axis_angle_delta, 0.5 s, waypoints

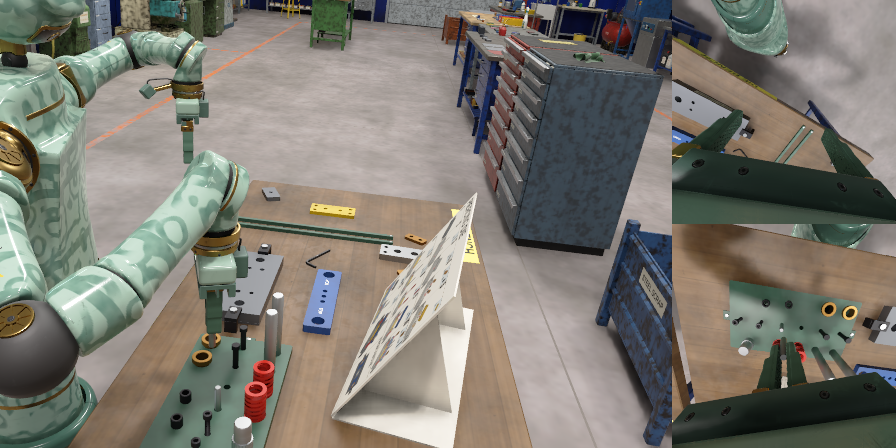R 353 -319 173, -1 0 -100, -6 100 0, 9. L 320 269 238, 0 0 -100, 0 100 0, 110. Base. Camera 327 -1038 663, 24 88 -42, 97 -22 9

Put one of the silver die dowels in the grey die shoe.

right position: 4.2 17.6 -3.3; rotation: -0.01 -0.02 1.00 8.3; gripper: 0.0
left position: 0.0 0.0 0.0; rotation: -1.00 -0.06 0.07 0.1
base: 0.0 0.0 0.0
